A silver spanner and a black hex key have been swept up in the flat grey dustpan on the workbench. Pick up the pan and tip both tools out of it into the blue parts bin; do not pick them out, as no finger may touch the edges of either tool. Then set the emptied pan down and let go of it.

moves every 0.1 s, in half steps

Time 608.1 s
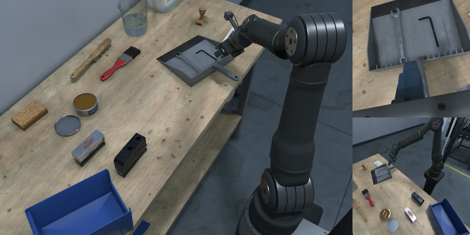C551 R544714508460581543573500569000

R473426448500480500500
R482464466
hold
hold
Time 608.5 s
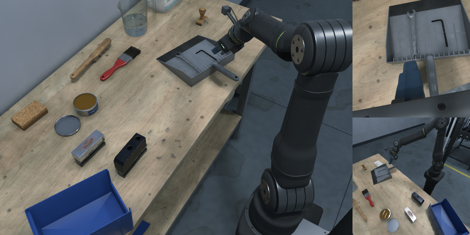C551 R541707503457581540567500574000

hold
R508508499500502500540
R518518499498504498540
R535534500496508497540
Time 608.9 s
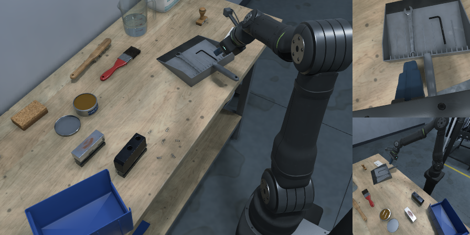C551 R543709503458582540568500573000

R545550500496510497540
R545558500496512497540
R536558503496512497540
R522546504498510498532
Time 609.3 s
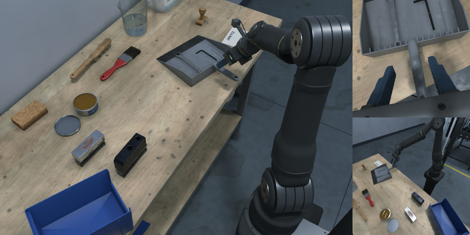C551 R553722503463583541575500566067

R508530503498506498500
R500512502
hold
R500500500
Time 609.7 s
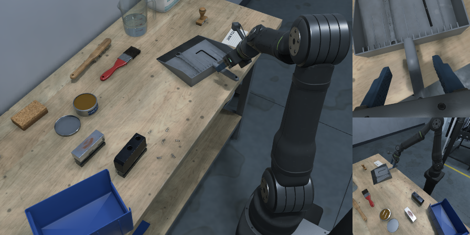C551 R553724503465584541576500565070

hold
R500502500
R495512507
R489528514
R482546523
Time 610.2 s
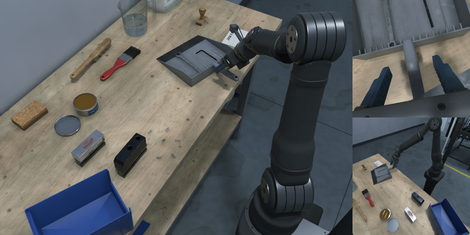C551 R552727505465584541576500565070

R477556528500500500490
R475556528
R480544523500500500480
R487532516
